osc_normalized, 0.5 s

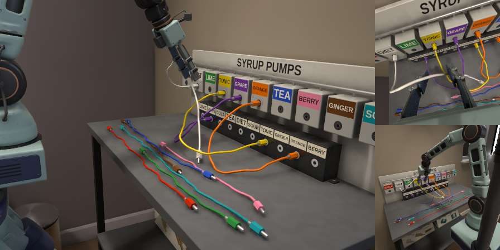R 590 97 1096, 53 -1 -85, -1 -100 0, 56. Base. Camera 47 -869 1221, 47 84 -27, 88 -48 2

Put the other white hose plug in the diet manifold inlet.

[-0.037, -0.055, -0.043, 0.000, 0.125, 0.028, -0.37, 0.000, 0.000, 0.000]
